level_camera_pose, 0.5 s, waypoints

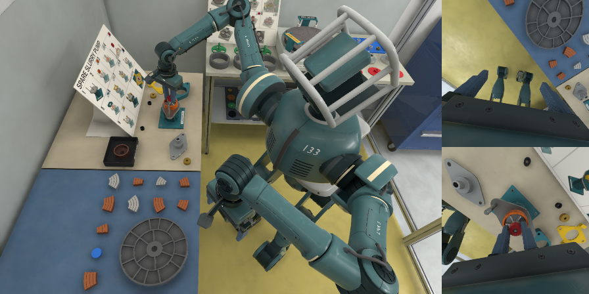R -153 764 843, 1 100 0, -85 1 53, 24. L 61 642 273, 0 100 0, -61 0 79, 110. Base. Camera 889, 6 79 61, 100 -8 0
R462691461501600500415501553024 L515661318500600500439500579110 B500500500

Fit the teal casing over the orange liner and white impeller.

R462691461501600500416501555037
